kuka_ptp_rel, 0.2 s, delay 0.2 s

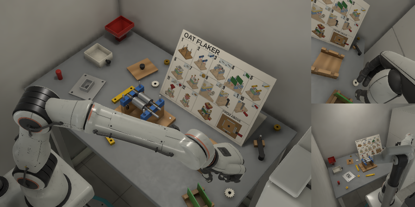R joints 60 11 93 8 62 -69, 428 -462 1013, -9 2 -100, 94 -33 -9, 18, tips 21 47 177, 34 86 178, 9 86 178, -14 57 94, -30 56 85. Torso joints 418. Base. Camera -110 -724 2101, 45 43 -78, 67 -74 -2

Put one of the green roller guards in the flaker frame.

PTP_REL {A1 0.85, A2 -0.22, A3 3.01, A4 3.85, A5 -2.61, A6 -3.11}
GRIP(17.8)
